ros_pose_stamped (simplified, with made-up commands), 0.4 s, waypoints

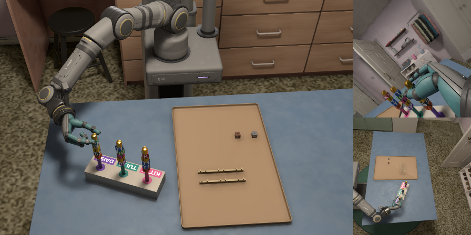R 604 -247 1012, 37 93 -4, 93 -37 -1, 11, tips 13 22 105, 12 56 106, 6 36 62. Base. Camera 1371 -81 1852, -70 5 -71, 8 100 0
pose: {position: {x: 0.6042, y: -0.2472, z: 1.0119}, orientation: {x: -0.597, y: -0.402, z: -0.574, w: 0.391}}
gripper: {position: 0.0114}
thumb: {thumb_x: 0.0127, thumb_y: 0.0221, thumb_z: 0.1050}
index: {index_x: 0.0125, index_y: 0.0560, index_z: 0.1057}
middle: {middle_x: 0.0055, middle_y: 0.0363, middle_z: 0.0623}
base: {forward: 0.0000, left: 0.0000, turn_left: 0.000}

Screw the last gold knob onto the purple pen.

pose: {position: {x: 0.6041, y: -0.2475, z: 1.0120}, orientation: {x: -0.596, y: -0.402, z: -0.574, w: 0.392}}
gripper: {position: 0.0016}
thumb: {thumb_x: 0.0127, thumb_y: 0.0291, thumb_z: 0.1050}
index: {index_x: 0.0135, index_y: 0.0500, index_z: 0.1057}
middle: {middle_x: 0.0054, middle_y: 0.0364, middle_z: 0.0625}
